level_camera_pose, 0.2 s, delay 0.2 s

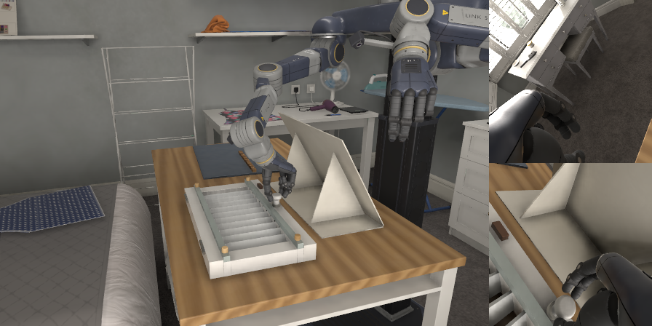R 85 412 954, 2 100 0, 78 -1 63, 32, tips 15 23 125, 24 70 125, 6 70 125, -10 41 61, -21 39 56. L 288 164 670, 0 100 0, 29 0 96, 21, tips 14 -29 124, 24 -65 126, 6 -65 125, -10 -40 66, -21 -39 60. Base. Camera 490, -1 31 95, 100 2 0
R521603489502600500578499563032t500500500i500500500m500500500r500500500l500500500 L572541418500600500529500596021t500500500i500500500m500500500r500500500l500500500 B500500500

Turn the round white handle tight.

R521603489500600500508500600031r500500503l500500503 L572541418500600500529500596022r500500499
